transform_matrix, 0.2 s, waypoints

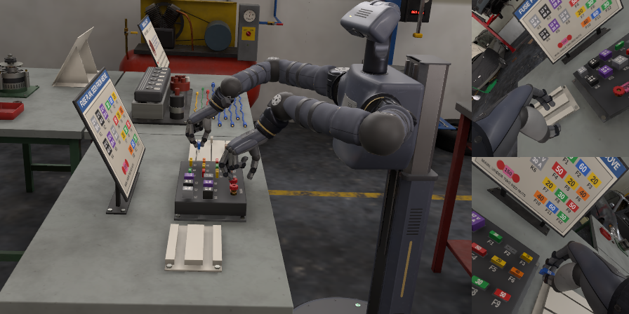R 553 -235 911, 0 0 -100, 100 -6 0, 4, tips 15 36 125, 24 55 126, 6 56 126, -10 41 57, -21 41 51. L 466 224 983, 0 0 -100, -100 7 0, 36, tips 15 -21 124, 24 -72 126, 6 -72 125, -10 -41 66, -22 -39 59. Base. Camera 657 1616 1554, -12 -93 -35, -99 11 5
right matrix: 0.063 0.998 0.000 0.553 0.998 -0.063 0.002 -0.235 0.002 0.000 -1.000 0.911; gripper: 0.004; thumb: 0.015 0.036 0.125; index: 0.024 0.055 0.126; middle: 0.006 0.056 0.126; ring: -0.010 0.041 0.057; little: -0.021 0.041 0.051
left matrix: -0.068 -0.998 -0.004 0.466 -0.998 0.068 -0.004 0.224 0.004 0.003 -1.000 0.983; gripper: 0.036; thumb: 0.015 -0.021 0.124; index: 0.024 -0.072 0.126; middle: 0.006 -0.072 0.125; ring: -0.010 -0.041 0.066; little: -0.022 -0.039 0.059
base: 0.000 0.000 0.000

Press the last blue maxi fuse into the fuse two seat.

right matrix: 0.062 0.998 0.002 0.566 0.998 -0.062 0.003 -0.187 0.003 0.002 -1.000 0.911; gripper: 0.000; thumb: 0.016 0.048 0.120; index: 0.022 0.048 0.123; middle: 0.005 0.049 0.123; ring: -0.010 0.043 0.056
left matrix: -0.069 -0.998 -0.004 0.466 -0.998 0.069 -0.005 0.224 0.005 0.004 -1.000 0.983; thumb: 0.015 -0.022 0.124; middle: 0.006 -0.073 0.126; little: -0.021 -0.038 0.059
